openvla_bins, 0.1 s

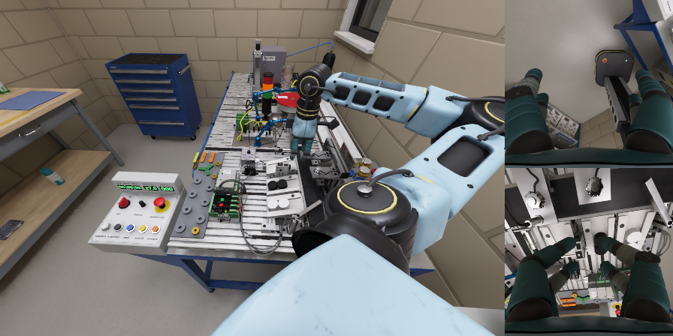R 153 -54 563, 2 69 72, -18 71 -68, 31, tips 19 -24 131, 19 24 131, -19 24 131, -19 -23 131. L -445 235 145, 0 70 72, 70 -51 50, 112, tips 19 66 131, 19 -66 131, -19 -66 131, -19 66 131. Base. Head -46 46. Camera 572, 0 -70 -72

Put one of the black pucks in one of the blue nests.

113 134 131 126 133 116 71 128 128 128 128 128 128 128 128 128 128 128 128 128 128 128 128 128 128 255 128 128 128 128 128 128 128 128 128 128 128 128 128 128 128 128 128
